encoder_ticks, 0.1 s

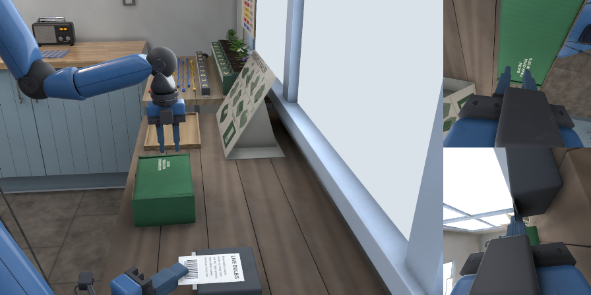R joints 38 20 27 99 -81 -44, 539 -299 936, 77 64 0, 0 0 -100, 0. L joints -11 16 89 0 -103 -80, 530 133 993, 3 0 -100, -100 0 -3, 28. Torso joints 845. Base. Camera 547 -899 1447, 11 91 -41, 99 -12 -1
2482,2277,2350,3169,1125,1545,0,1928,2227,3064,2045,873,1142,28,845,0,0,2048

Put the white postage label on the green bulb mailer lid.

2482,2277,2350,3169,1124,1544,0,1928,2228,3063,2045,873,1142,28,845,0,0,2048
